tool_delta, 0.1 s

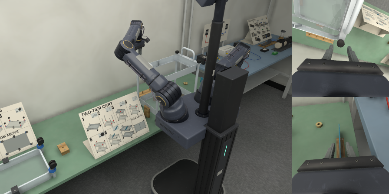R 594 1005 1814, -49 60 63, 79 -1 61, 36. L -64 647 1493, 0 100 0, -64 -1 -77, 46. Base. Camera 1791, 0 55 84, 100 1 0

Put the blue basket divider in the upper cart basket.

R493499518499500501500 L500500500 B500500500
